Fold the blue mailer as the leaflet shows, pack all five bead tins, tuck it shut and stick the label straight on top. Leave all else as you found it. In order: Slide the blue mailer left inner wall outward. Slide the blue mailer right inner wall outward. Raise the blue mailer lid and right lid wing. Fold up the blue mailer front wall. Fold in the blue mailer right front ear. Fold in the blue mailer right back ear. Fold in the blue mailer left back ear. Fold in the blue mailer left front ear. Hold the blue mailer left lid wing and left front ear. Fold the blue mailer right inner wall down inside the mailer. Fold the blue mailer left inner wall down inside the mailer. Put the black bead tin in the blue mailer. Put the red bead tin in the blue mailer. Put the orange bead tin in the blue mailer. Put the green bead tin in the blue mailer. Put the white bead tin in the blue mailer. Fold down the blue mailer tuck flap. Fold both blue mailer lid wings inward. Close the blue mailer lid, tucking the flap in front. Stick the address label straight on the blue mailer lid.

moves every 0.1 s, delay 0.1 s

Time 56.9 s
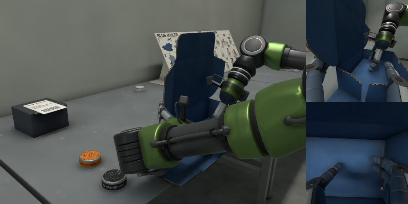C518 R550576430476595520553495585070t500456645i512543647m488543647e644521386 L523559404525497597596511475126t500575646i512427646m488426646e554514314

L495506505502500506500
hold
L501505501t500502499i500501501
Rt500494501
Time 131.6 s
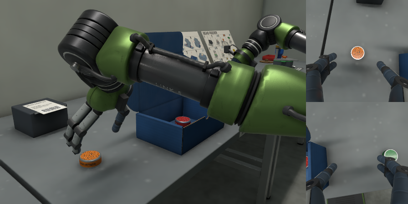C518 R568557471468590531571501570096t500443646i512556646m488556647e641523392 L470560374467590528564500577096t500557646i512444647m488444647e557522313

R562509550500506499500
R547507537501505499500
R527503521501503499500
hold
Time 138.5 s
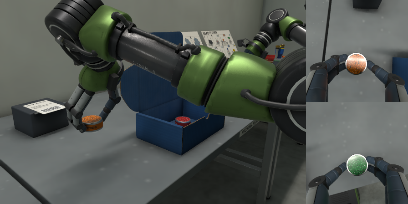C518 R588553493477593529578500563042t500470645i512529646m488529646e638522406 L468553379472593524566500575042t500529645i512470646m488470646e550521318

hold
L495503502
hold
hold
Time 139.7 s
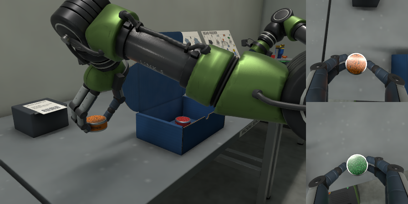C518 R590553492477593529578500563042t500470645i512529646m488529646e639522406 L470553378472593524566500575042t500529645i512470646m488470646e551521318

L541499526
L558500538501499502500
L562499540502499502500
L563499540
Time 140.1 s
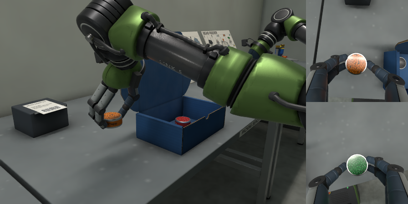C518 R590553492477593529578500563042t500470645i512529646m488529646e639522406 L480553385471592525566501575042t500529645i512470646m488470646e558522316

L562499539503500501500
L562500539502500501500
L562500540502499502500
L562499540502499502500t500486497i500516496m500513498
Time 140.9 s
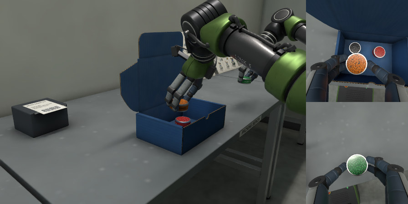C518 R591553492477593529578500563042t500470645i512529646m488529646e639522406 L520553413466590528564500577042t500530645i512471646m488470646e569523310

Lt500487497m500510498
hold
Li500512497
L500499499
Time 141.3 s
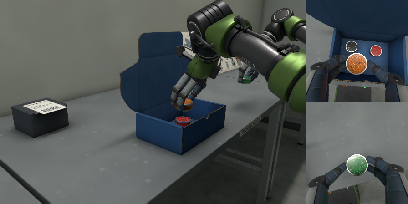C518 R591553492477593529578500563042t500469645i512529646m488529646e639522406 L522553413466590528564500577042t500530645i512471646m488470646e569523310

L500509499499500499500
L501527498497501497500
L502545498496501495500
L502555498497500496500
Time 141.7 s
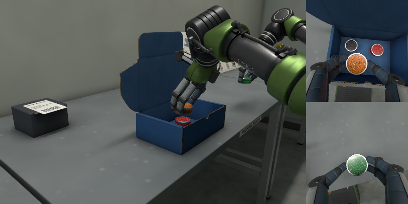C518 R591553492477593529578500563042t500469645i512529646m488529646e639522406 L522558413468591527564500576042t500530645i512471646m488470646e569523310

L501550499498500497500
L500537498
L500521498
hold
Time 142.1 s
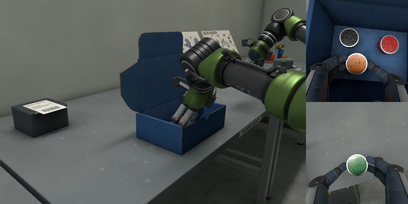C518 R591553492477593529578500563042t500469645i512529646m488529646e639522406 L522574413471593524564500576042t500530645i512471646m488470646e569523311

hold
L501500499
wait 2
R489499478500499500500 Lt500493499i500506499m500505499
R477499456501498501500 Lt500501500i500501500m500501500
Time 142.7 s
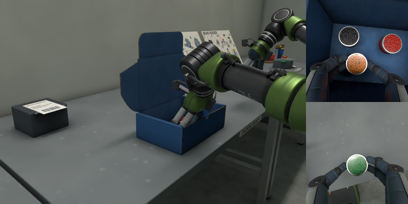C518 R591553492477593529578500563042t500469645i512529646m488529646e639522406 L522575413471593524565500576042t500530645i512471646m488470646e569523311

R467499439501497501500 Lt500501500i500499500m500499500
R464499435501496501500 Lt500502500i500497500m500497500
R462499436501496501500 Lt500503500i500496500m500496500
R461499438501495502500 L500497499t500508500i500492500m500491500
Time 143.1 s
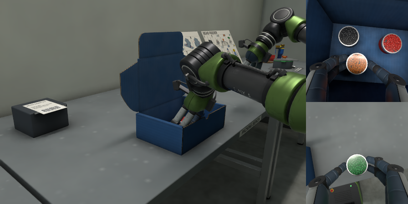C518 R581553476475592530576499565042t500469645i512529646m488529646e642523394 L523575413471593524565500576046t500533645i512469646m488469646e569523311

R459499440501495502500 L500479500501500501500t500516500i500485500m500481500
R457499442501495502500 L500459500502500502500t500522500i500478500m500473499
R454500443501495502500 L500443498503500504500t500516500m500482500
R452500445500495502500 L498440493504500505500m500492500
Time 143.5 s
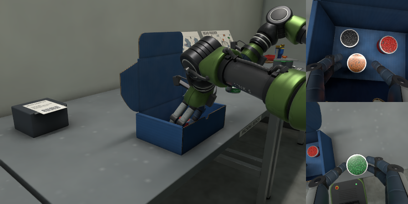C518 R567553455473591530572499569042t500469645i512529646m488529646e648522386 L522570413471592525565500576078t500548646i512455647m488452647e569523310

R449499448501495502500 L486450477505503506500
R446499451501495502500 L472463459506506506500m500501500
R442500455501494502500 L461474445506509506500t500501500
R442503461500494502500 L458479440507509506500
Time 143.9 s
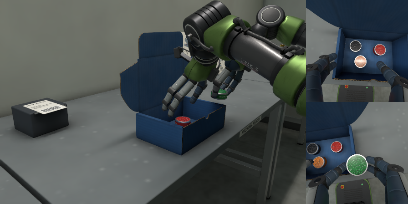C518 R551553437470591530568499573042t500469645i512529646m488529646e650522388 L518552407466589531567500574095t500556646i512445647m488443646e572523306

R457518475498496500500 L457480439506510507500
R477536488496498497500 L460482442506509506500
R493552497496499496500 L472487459504506505500
R499555500 L486493479
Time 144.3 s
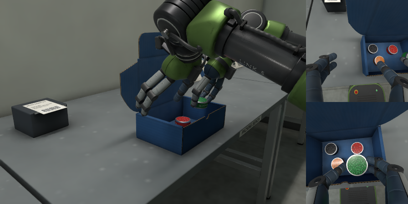C518 R535558427469591527565499576042t500469645i512529646m488529646e642523393 L504545387464583542575499566096t500557646i512445646m488444646e578522303

R501544501498500499500
R501529501
R501514500
hold
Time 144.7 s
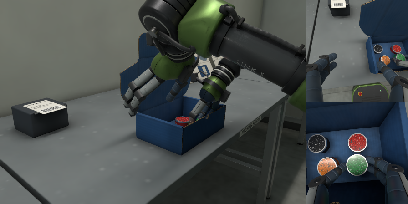C518 R534574427472593524565500576042t500469645i512529646m488529646e641523393 L500543382463582544577499564096t500557646i512445646m488444646e579522304

hold
hold
Rt500507499i500492498m500494499 L489500487
Rt500499500i500499500m500499500 L478500474
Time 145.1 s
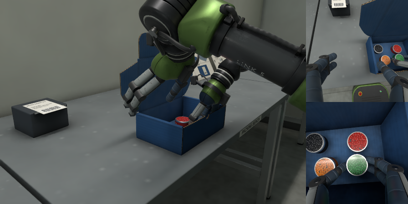C518 R534575427471593524564500576042t500469645i512529646m488529646e641523393 L500543382463582544576500564096t500557646i512445646m488444646e579522304

Rt500499500i500502500m500502500 L469499463
Rt500498500i500503500m500503500 L469499463
Rt500497500i500504500m500505500 L478499473
R501497500t500493500i500508500m500510501
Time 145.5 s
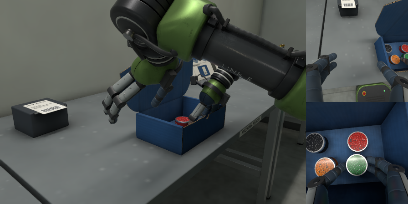C518 R534575427472593524564500576047t500466645i512531646m488530646e641523393 L490543370463582545577499564096t500557646i512445646m488444646e576523307

R501479500501500501500t500485500i500516500m500521501
R502458500501500502500t500479500i500522500m500531499
R503442502503500504500m500519500
R506441507504501505500i500510500m500507500
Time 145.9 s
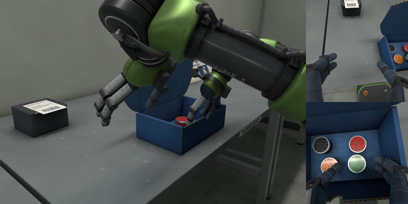C518 R535567427470592525564500576086t500449646i512550647m488554646e642523393 L489543369463582544576500564096t500557646i512445646m488444646e575523308

R514457526504505504500
R522475547502509502500m500498500
R529490563501512500500
R531495569500513500500
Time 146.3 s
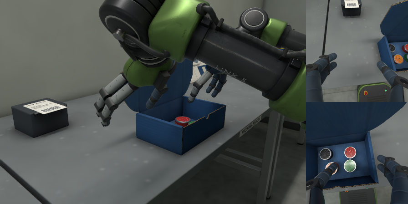C518 R539553437468590530569500572096t500443645i512556647m488556647e643523392 L489543368463582544576500564096t500557646i512445646m488444646e575523308

R532498570500513500500
R530498571501513500500
R527500572501513500500
R521502574501513499500
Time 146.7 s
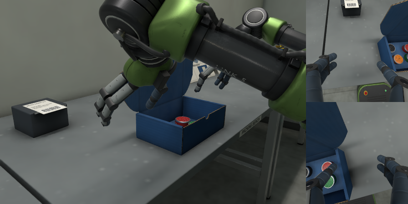C518 R549553461473590534579501561095t500443645i512556647m488556647e640523394 L489543369463582544576500564096t500557646i512445646m488444646e575523308

R514505575501513499500
R507508576501514499500
R500510575501514500500
R494512575501514500500
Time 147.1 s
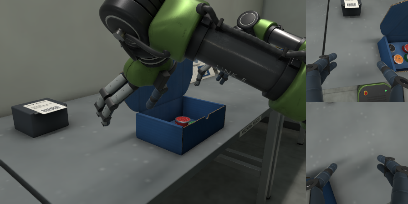C518 R554555487479590538588500548095t500443645i512556647m488556647e633522405 L489543369463582544576500564096t500557646i512445646m488444646e575523308

R490513574500513500500
R488513570500512500500
R491509549501508500500 L500500499
R495504525501505500500
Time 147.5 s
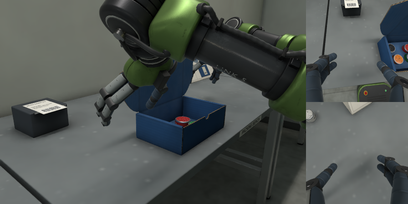C518 R551559512485590540594500535095t500443645i512556647m488556647e624516421 L489543369463582544576500564096t500557646i512445646m488444646e575523308

hold
hold
hold
hold
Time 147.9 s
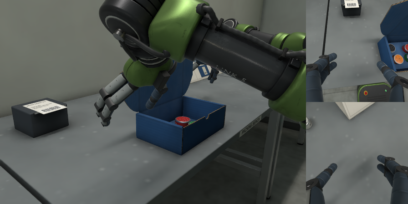C518 R550560516486590541595500532095t500443645i512556647m488556647e621514426 L489543368463582544576500564096t500557646i512445646m488444646e575523308

hold
R500500500
L500500500
R500499500
hold
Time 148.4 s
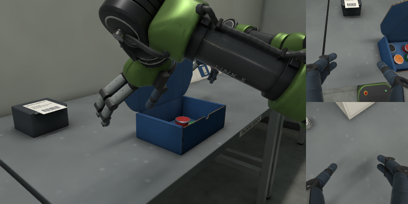C518 R550560516486590541595500532095t500443645i512556647m488556647e621514426 L488543369463582544576500564096t500557646i512445646m488444646e575523308

hold
B503499502
B510496506
B522492513
B534488520
